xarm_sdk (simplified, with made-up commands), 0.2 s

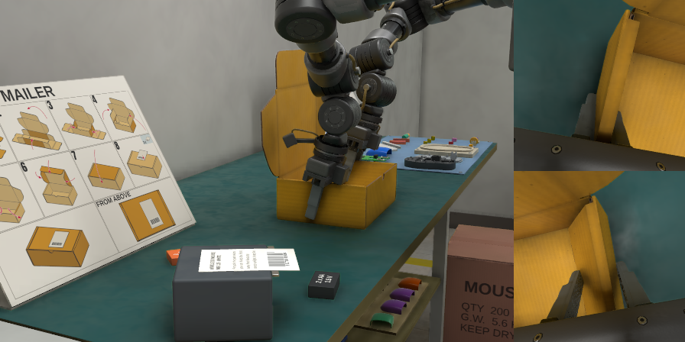R 484 -177 55, 27 12 -96, 0 -99 -13, 45. L 492 60 25, 26 0 -97, -3 -100 0, 10. Base. Camera 87 1289 379, 39 -90 -20, -92 -39 -1
right.set_servo_cartesian([484.4, -176.9, 55.0, -172.3, -15.4, -2.3])
right.set_gripper_position(346)
left.set_servo_cartesian([492.0, 59.5, 25.0, -179.8, -14.9, -1.9])
left.set_gripper_position(81)
base.move(0.0, 0.0, 0.0)

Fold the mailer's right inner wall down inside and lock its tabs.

right.set_servo_cartesian([485.5, -177.4, 37.9, -178.8, -15.1, -2.0])
right.set_gripper_position(345)
left.set_servo_cartesian([492.7, 58.7, 23.9, -179.8, -15.3, -2.1])
left.set_gripper_position(56)
